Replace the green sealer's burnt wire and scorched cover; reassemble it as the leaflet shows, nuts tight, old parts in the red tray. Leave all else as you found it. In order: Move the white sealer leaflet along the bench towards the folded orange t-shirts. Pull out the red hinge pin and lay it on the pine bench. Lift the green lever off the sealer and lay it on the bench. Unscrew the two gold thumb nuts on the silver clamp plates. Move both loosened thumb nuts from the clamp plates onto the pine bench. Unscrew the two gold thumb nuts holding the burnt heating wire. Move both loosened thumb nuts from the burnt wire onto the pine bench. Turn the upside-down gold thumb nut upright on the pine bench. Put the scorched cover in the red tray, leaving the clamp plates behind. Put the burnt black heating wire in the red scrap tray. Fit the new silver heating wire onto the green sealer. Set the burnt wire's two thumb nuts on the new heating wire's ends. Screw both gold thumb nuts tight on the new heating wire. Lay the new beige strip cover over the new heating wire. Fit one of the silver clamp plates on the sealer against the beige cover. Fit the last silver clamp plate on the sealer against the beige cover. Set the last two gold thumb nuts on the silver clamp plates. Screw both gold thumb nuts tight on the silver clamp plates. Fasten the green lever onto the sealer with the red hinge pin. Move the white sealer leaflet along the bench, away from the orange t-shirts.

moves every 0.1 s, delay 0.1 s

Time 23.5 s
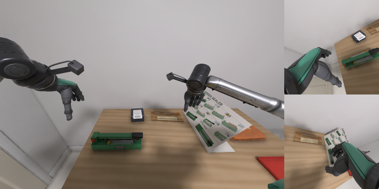C530 R559573350500600500557500582044t515517624i521577625m504576626r488576622l473579609e617547283 L436556325501600501520501402096t515512623i521394624m504394625r487393622l472396602e387552254 E488529

hold
hold
hold
hold
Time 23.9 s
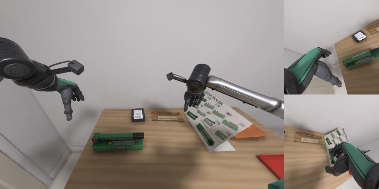C530 R559574350500600500557500582044t515517624i521577625m504576626r488576622l473579609e614547282 L436555325500600501520501402096t515512623i521394624m504394625r488393622l472396602e383552254 E488529

hold
hold
hold
hold
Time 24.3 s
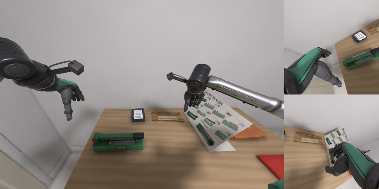C530 R559574350500600500557500582044t515517624i521577625m504576626r488576622l473579609e615547282 L436555325500600501520501402096t515512623i521394624m504394625r487393622l472396602e384552255 E488529

hold
hold
hold
R499503500e500504500 L499503500e501506501
